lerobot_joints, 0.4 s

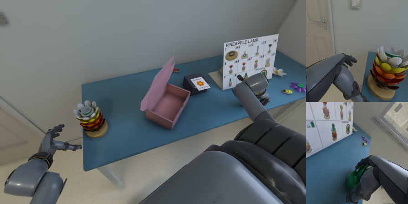R joints -22 43 30 80 12 -75 81, 212 -786 29, 0 0 -100, -32 -95 0, 79, tips 17 -1 124, 28 94 125, 6 95 124, -17 95 121. L joints -2 35 -35 116 -1 -40 85, 537 91 85, 27 -63 -73, -95 -29 -10, 96, tips 17 19 119, 30 -112 120, 6 -114 121, -19 -113 118. Torso joints 651. Base. Head -35 50. Camera 113 -44 642, 53 -37 -77, -57 -82 0
{"right_j1.pos": -22.0, "right_j2.pos": 42.8, "right_j3.pos": 29.5, "right_j4.pos": 80.1, "right_j5.pos": 11.5, "right_j6.pos": -75.4, "right_j7.pos": 80.8, "right_grip.pos": 82, "right_thumb_x.pos": 16.9, "right_thumb_y.pos": -0.8, "right_thumb_z.pos": 123.8, "right_index_x.pos": 27.9, "right_index_y.pos": 94.1, "right_index_z.pos": 125.1, "right_middle_x.pos": 5.6, "right_middle_y.pos": 94.8, "right_middle_z.pos": 124.5, "right_ring_x.pos": -16.9, "right_ring_y.pos": 94.9, "right_ring_z.pos": 121.0, "left_j1.pos": -1.5, "left_j2.pos": 34.6, "left_j3.pos": -35.4, "left_j4.pos": 116.3, "left_j5.pos": -0.6, "left_j6.pos": -39.5, "left_j7.pos": 85.1, "left_grip.pos": 100, "left_thumb_x.pos": 17.0, "left_thumb_y.pos": 18.8, "left_thumb_z.pos": 118.7, "left_index_x.pos": 29.8, "left_index_y.pos": -112.5, "left_index_z.pos": 120.2, "left_middle_x.pos": 5.6, "left_middle_y.pos": -113.5, "left_middle_z.pos": 121.2, "left_ring_x.pos": -18.6, "left_ring_y.pos": -113.0, "left_ring_z.pos": 117.7, "t1.pos": 651.3, "forward.pos": 0.0, "left.pos": 0.0, "turn_left.pos": 0.0, "pan.pos": -35.1, "tilt.pos": 50.1}

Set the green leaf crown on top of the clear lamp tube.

{"right_j1.pos": -22.0, "right_j2.pos": 42.9, "right_j3.pos": 29.5, "right_j4.pos": 80.1, "right_j5.pos": 11.5, "right_j6.pos": -75.4, "right_j7.pos": 80.8, "right_grip.pos": 59, "right_thumb_x.pos": 17.0, "right_thumb_y.pos": 10.9, "right_thumb_z.pos": 123.9, "right_index_x.pos": 26.9, "right_index_y.pos": 84.1, "right_index_z.pos": 125.1, "right_middle_x.pos": 5.6, "right_middle_y.pos": 81.7, "right_middle_z.pos": 124.5, "right_ring_x.pos": -15.8, "right_ring_y.pos": 81.6, "right_ring_z.pos": 121.0, "left_j1.pos": -1.5, "left_j2.pos": 34.6, "left_j3.pos": -35.4, "left_j4.pos": 116.3, "left_j5.pos": -0.6, "left_j6.pos": -39.5, "left_j7.pos": 85.1, "left_grip.pos": 100, "left_thumb_x.pos": 16.4, "left_thumb_y.pos": 18.7, "left_thumb_z.pos": 118.2, "left_index_x.pos": 29.8, "left_index_y.pos": -112.4, "left_index_z.pos": 120.3, "left_middle_x.pos": 5.6, "left_middle_y.pos": -113.5, "left_middle_z.pos": 121.3, "left_ring_x.pos": -18.9, "left_ring_y.pos": -113.4, "left_ring_z.pos": 118.0, "t1.pos": 651.3, "forward.pos": 0.0, "left.pos": 0.0, "turn_left.pos": 0.0, "pan.pos": -34.9, "tilt.pos": 50.1}
